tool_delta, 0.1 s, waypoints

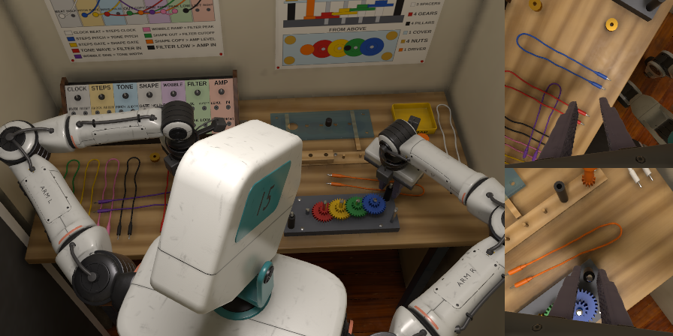R 309 1107 700, 14 98 15, 73 0 -68, 27. L -165 1030 650, 0 100 0, 61 0 -79, 36. Base. Camera 1178, -2 82 57, 100 3 0

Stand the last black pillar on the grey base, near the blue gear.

R504500480500500500500 L499500500500500500500 B500500501
